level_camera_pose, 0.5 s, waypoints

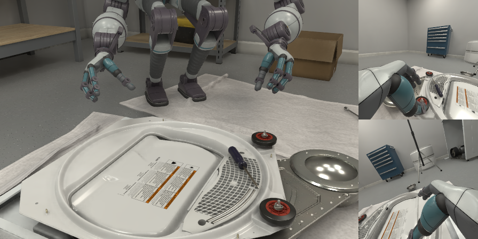R -215 349 1009, 57 59 -57, -67 -6 -74, 119, tips 21 -14 152, 34 130 154, 9 130 155. L 283 336 1015, -46 77 -45, -40 28 87, 53, tips 22 -21 153, 34 -94 155, 9 -94 155. Camera 600, 0 41 91, 100 0 0
R446587502557559443433494426119t500500500i500500500m500500500 L571584504454577455460528587053t500500500i500500500m500500500

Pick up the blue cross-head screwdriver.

Rm499500500 L563587488455585472504533594038t500493500i500506499m500505499
